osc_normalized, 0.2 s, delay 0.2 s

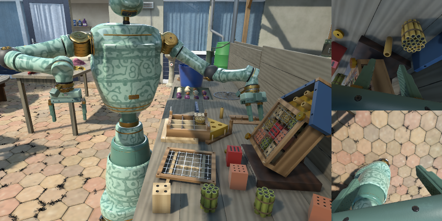R 346 -330 164, 0 0 -100, -20 -98 0, 110. L 585 463 134, 44 -7 -89, 14 99 -1, 44. Base. Camera 1301 -296 514, -87 37 -34, 39 92 1

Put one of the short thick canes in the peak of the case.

[0.000, 0.000, 0.000, 0.000, 0.000, 0.000, -1.00, 0.017, -0.002, -0.026, 0.000, 0.000, 0.000, 0.20, 0.000, 0.000, 0.000]
